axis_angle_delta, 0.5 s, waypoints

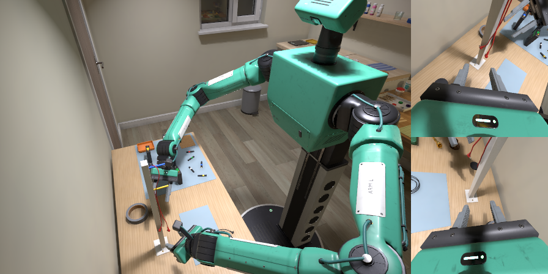R 674 -47 949, 37 67 -65, 90 -7 44, 50. L 662 156 958, 37 -66 -66, -86 -50 2, 50. Camera 707 601 1734, -27 -75 -60, -94 35 -1

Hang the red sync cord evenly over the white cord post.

right position: -5.0 -7.7 5.0; rotation: -0.88 0.47 0.05 10.3
left position: -4.5 8.1 5.0; rotation: 0.86 0.50 -0.01 10.2
